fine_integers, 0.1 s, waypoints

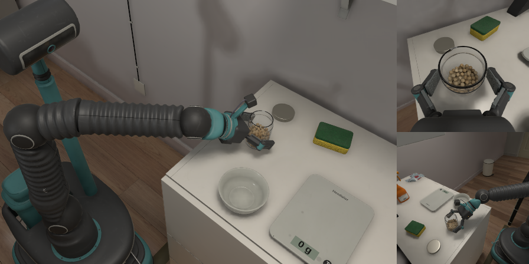R 445 469 39, 38 78 -50, 90 -44 0, 96. Camera 714 -133 765, -41 50 -76, 76 65 2
44513,46898,3860,-19866,-12456,-11468,9600

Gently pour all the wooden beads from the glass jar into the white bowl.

44518,46780,3858,-19915,-12417,-11482,5598
